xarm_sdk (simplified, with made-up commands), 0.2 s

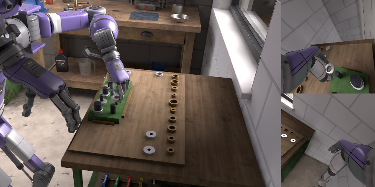R 457 -337 325, 0 0 -100, 100 0 0, 96, tips 15 -12 123, 21 106 124, 4 106 125, -13 107 122. L 472 99 120, 0 0 -100, -77 64 0, 22, tips 15 -21 124, 15 -70 125, 7 -45 63, -10 -43 56. Base. Camera 742 -783 690, -17 84 -51, 97 22 4
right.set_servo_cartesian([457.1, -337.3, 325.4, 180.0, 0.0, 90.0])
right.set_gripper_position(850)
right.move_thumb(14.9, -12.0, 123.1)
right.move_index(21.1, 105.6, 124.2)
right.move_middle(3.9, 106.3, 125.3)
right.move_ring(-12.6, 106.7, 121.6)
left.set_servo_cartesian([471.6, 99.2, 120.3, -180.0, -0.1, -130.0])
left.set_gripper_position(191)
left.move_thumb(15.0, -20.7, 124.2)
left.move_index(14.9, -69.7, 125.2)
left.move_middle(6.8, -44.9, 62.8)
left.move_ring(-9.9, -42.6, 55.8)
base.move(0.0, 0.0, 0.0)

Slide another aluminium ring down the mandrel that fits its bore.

left.set_servo_cartesian([461.0, 98.9, 106.3, -180.0, -0.1, -130.0])
left.set_gripper_position(58)
left.move_thumb(16.9, -38.3, 120.4)
left.move_index(17.4, -52.0, 120.3)
left.move_middle(6.8, -45.0, 62.7)
left.move_ring(-9.8, -42.6, 55.7)
